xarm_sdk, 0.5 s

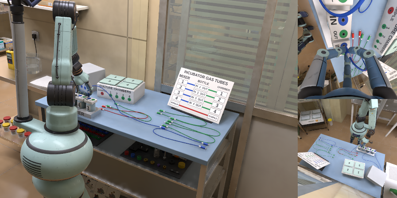R 352 148 137, 34 -18 -92, 79 -47 39, 8, tips 0 -13 145, 9 6 145, -10 6 145. Base. Camera -963 -968 897, 80 43 -42, 49 -87 5
arm.set_servo_cartesian([352.4, 148.0, 137.4, 157.0, -1.0, 59.4])
arm.set_gripper_position(45)
arm.move_thumb(0.0, -13.1, 144.6)
arm.move_index(9.0, 6.0, 145.0)
arm.move_middle(-9.9, 6.0, 145.0)
base.move(0.0, 0.0, 0.0)

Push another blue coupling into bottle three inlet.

arm.set_servo_cartesian([353.1, 147.4, 128.9, 157.0, -1.1, 59.4])
arm.set_gripper_position(44)
arm.move_thumb(0.0, -0.4, 138.0)
arm.move_index(-16.8, -3.3, 127.0)
arm.move_middle(17.2, -5.0, 125.5)
base.move(0.0, 0.1, 0.0)
